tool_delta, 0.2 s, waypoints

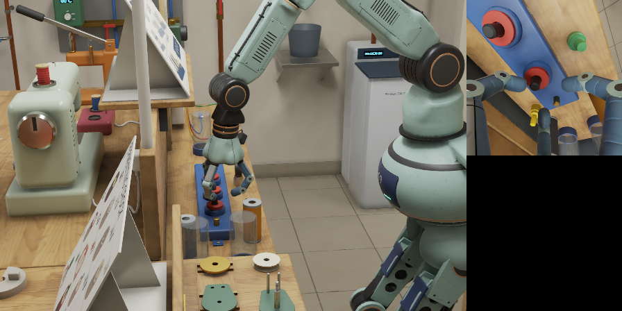R -43 697 1499, -10 99 -1, 53 5 -85, 50, tips 0 -33 133, 28 16 134, -29 16 134. Base. Camera 747, -1 37 93, 100 2 0

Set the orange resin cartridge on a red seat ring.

R515522490500500500501t500500500i500501500m500500500 B500500500
